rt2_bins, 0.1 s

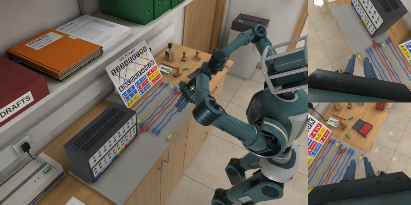R 450 -182 249, 32 -42 -85, -80 -60 0, 25. L 465 177 254, 35 40 -85, 74 -67 -1, 25. Base. Camera 73 1080 1150, 38 -64 -66, -86 -51 0

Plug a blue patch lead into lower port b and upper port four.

0 131 128 124 128 128 124 198 131 128 124 129 127 132 198 128 128 128
